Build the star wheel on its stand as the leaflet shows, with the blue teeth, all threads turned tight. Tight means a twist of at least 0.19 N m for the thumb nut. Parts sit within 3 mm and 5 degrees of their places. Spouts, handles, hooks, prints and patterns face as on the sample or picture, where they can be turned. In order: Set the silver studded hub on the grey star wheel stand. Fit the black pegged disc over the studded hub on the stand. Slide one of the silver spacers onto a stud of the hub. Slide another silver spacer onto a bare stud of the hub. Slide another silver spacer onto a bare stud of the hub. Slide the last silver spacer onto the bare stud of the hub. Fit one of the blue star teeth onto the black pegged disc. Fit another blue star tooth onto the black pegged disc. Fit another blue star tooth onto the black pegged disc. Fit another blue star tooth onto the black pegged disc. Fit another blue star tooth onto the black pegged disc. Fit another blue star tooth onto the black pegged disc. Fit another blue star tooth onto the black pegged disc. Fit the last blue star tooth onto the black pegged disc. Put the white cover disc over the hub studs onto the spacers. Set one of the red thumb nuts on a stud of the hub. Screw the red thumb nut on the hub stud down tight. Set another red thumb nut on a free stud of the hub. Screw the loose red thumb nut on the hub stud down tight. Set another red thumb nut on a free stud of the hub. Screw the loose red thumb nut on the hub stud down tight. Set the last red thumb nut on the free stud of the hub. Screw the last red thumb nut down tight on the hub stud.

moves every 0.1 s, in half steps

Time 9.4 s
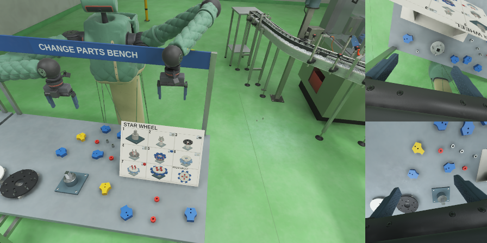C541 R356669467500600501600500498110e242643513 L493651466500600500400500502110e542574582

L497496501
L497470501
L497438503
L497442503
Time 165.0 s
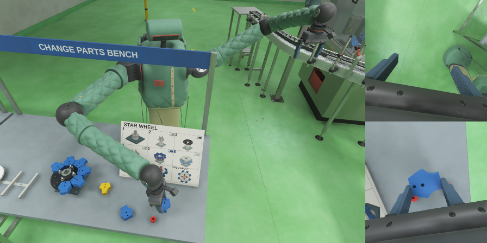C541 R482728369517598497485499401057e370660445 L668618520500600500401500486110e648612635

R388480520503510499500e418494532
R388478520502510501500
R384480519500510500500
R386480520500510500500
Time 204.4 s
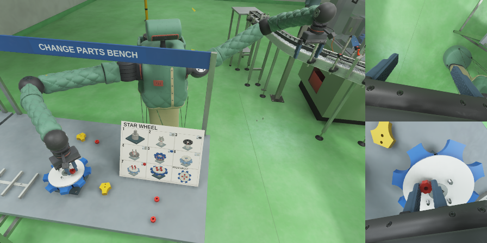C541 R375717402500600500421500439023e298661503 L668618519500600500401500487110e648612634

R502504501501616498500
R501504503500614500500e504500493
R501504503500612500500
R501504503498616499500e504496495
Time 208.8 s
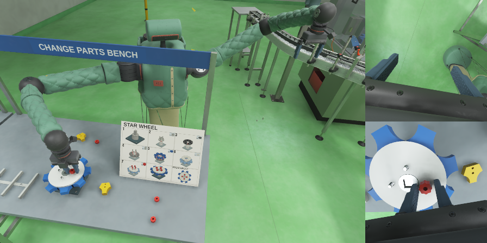C541 R375717402500600500600500507033e298662503 L668618519500600500401500487110e648612634

R497498501500434500500
R499498502500476500500
hold
R499498502500500500500
hold
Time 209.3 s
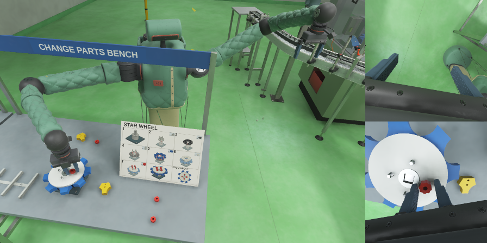C541 R375717402500600500593500536033e298663503 L668618519500600500401500486110e648612634

R497498501500502500467
R497498501500508500500
R499498502500522500500e504496493
R501498503498558499500
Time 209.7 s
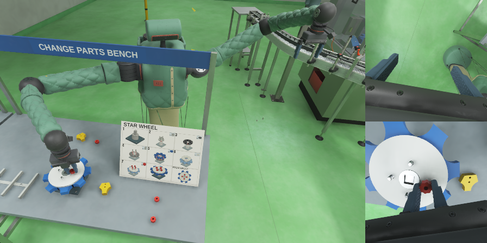C541 R375717402500600500597500524023e298663503 L668618519500600500401500487110e648612634

R501498503500594500500e504496493
R499498502500612500500
R501498503498616499500
R501498503498616499500e504496495
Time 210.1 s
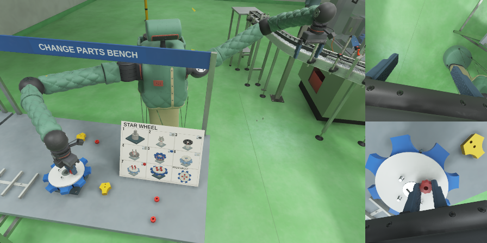C541 R375717402500600500585500448023e298662503 L668618519500600500401500487110e648612634

R501498503500616500500
R501498503500618500500
R502498501498614499500e504498493
R502498501498614499500
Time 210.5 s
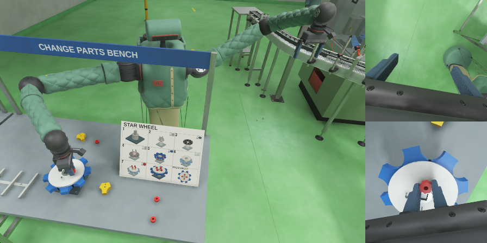C541 R375717403500600500527500404023e298662503 L668618519500600500401500487110e648612634

R502498501498614499500
R502498501500616500500e504496493
R502498501500616500500
R502498501498618499500
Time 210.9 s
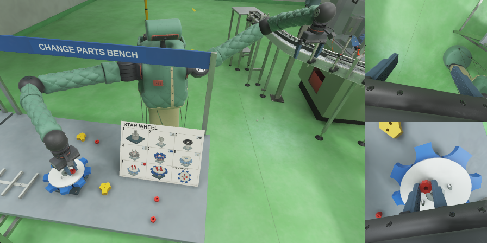C541 R375717403500600500438500421023e298661503 L668618519500600500401500487110e648612634

R502498501498614499500e504496495
R502496501500616500500
R503496499500614500500
R503496499500616500500
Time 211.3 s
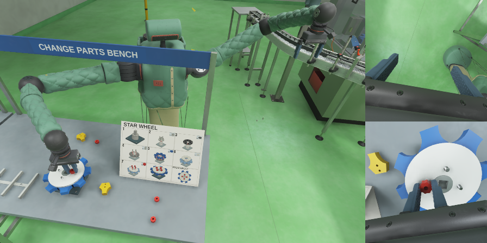C541 R375717403500600500400500493023e298661503 L668618519500600500401500487110e648612634

R501496498500616500500e504496493
R500496500500616500500
R500496500500616500500
R500496500500614500500e504496493
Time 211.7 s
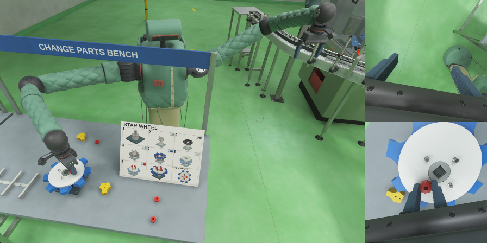C541 R375717403500600500428500570023e298661503 L668618519500600500401500486110e648612634

R500496500500614500500
R500496500500616500500
R500496500500616500500e504496493
R500496500500616500500
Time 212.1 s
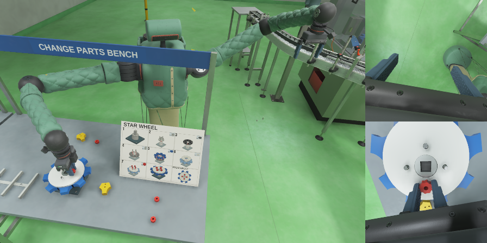C541 R375717402500600500504500600023e298660503 L668618519500600500401500486110e648612634

R499496502500608500500
R499496502500568500500
hold
hold
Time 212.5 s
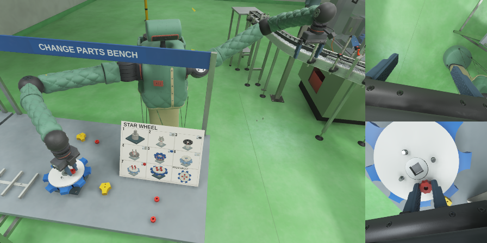C541 R375717402500600500543500590023e298661503 L668618519500600500401500486110e648612634

hold
hold
R499498502500492500510
R499498502500478500500
R499498502500442500500e504496493
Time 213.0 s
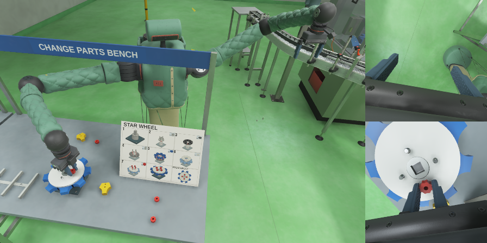C541 R375717402500600500532500595033e298661503 L668618519500600500401500486110e648612634

R499498502500408500500
R499498502500390500500
R497500501500386500500e504502493
R497498501500384500500
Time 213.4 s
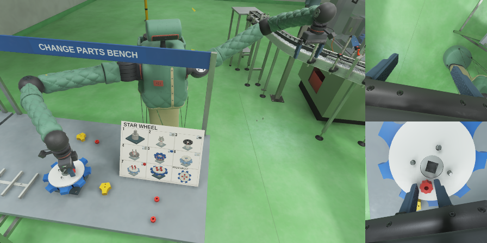C541 R375718402500600500464500593033e298661503 L668618519500600500401500486110e648612634

R497498501500384500500
R499498502500386500500e504500493
R499498502500388500500
R499496502500386500500
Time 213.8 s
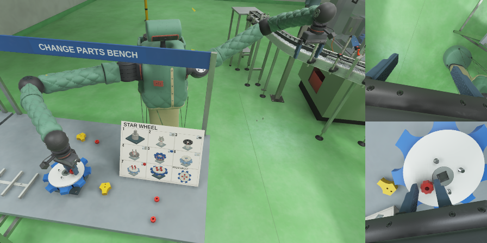C541 R375718402500600500403500526033e298661503 L668618519500600500401500487110e648613634

R497498503500386500500e504500493
R497498501500386500500
R499498502500386500500
R499498502500386500500e504498493
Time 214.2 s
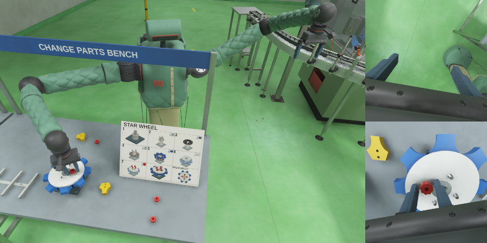C541 R375718402500600500417500445033e298662502 L668618519500600500401500486110e648613634

R497498501500388500500
R497498501500388500500
R499498504500384500500
R499498504501384498500e504500493
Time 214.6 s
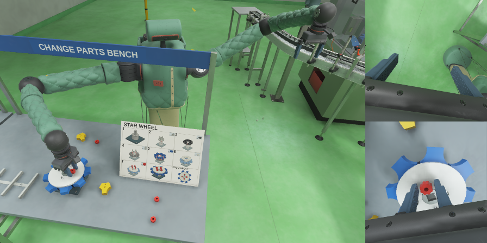C541 R375718403500600500485500401033e298662503 L668618519500600500401500487110e648613634

R497498501500386500500
R497496501500386500500
R499498502500386500500e504500493
R499498502500386500500
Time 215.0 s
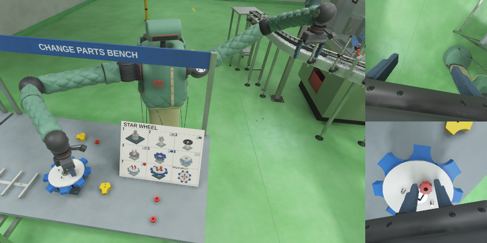C541 R375717402500600500563500422033e298662503 L668618519500600500401500487110e648613634

R499498502500386500500
R497500501500384500500e504502493
R497498501500388500500
R499496502500386500500
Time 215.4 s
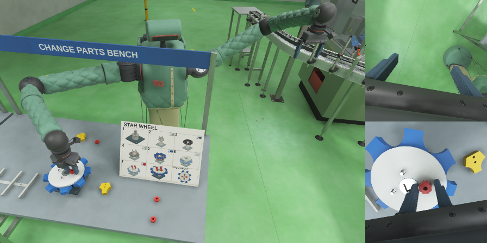C541 R375718402500600500600500495033e298662503 L668618519500600500401500486110e648613634

R499498502500392500500e504498493
R497498501500432500500
hold
hold
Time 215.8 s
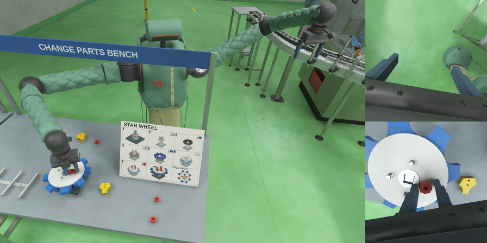C541 R375718402500600500594500535033e298662503 L668618519500600500401500486110e648613634

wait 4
R497496503
hold
hold
hold
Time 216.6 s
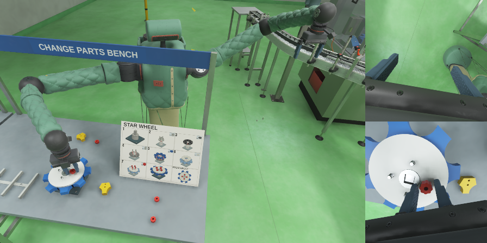C541 R375717403500600500594500535033e298662503 L668618519500600500401500486110e648613634

R499498502500508500467
R499498502500522500500
R497498501500558500500
R499498502500592500500
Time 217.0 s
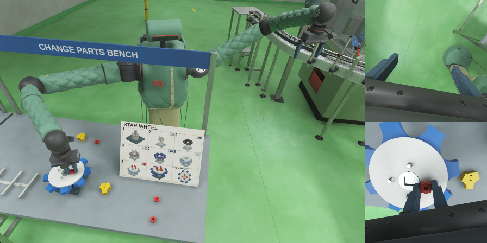C541 R375717402500600500599500514024e298662503 L668618519500600500401500487110e648613634

R499498502500608500500e504496493
R499498502498614499500
R499498502500616500500
R499498502500614500500
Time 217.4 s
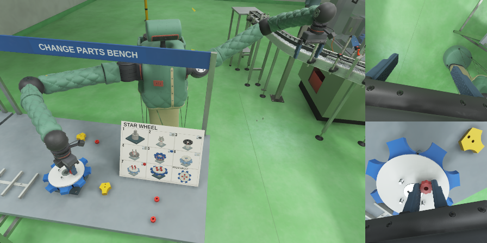C541 R375717402500600500579500438024e298662503 L668618519500600500401500486110e648613634

R499498502500616500500e504496493
R499498502500614500500
R499498502500616500500
R499498502498616499500e504500493
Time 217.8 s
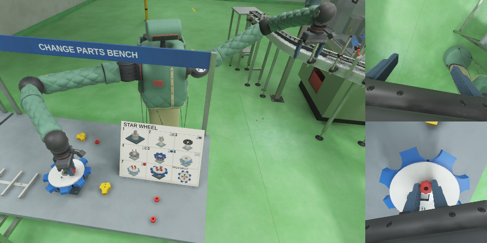C541 R375718403500600500507500400024e298662503 L668618519500600500401500487110e648612634

R499498502498616499500
R499498502500614500500e504496493
R499498502500616500500
R499498502500616500500
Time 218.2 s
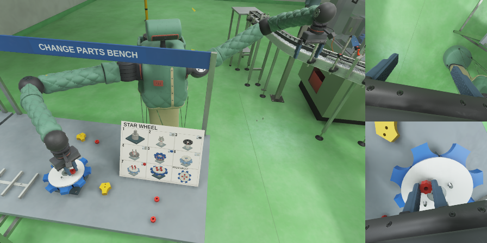C541 R375718403500600500431500428024e298661503 L668618519500600500401500486110e648612634

R499498502500616500500e504498493
R499498502500612500500
R499498502500616500500
R499498502500614500500e504498493
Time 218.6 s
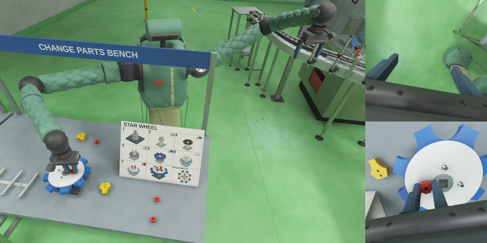C541 R375718403500600500400500504023e298662503 L668618519500600500401500486110e648612634

R499498502500616500500
R499498502500612500500e504492495
R499498502500614500500
R499498502500616500500
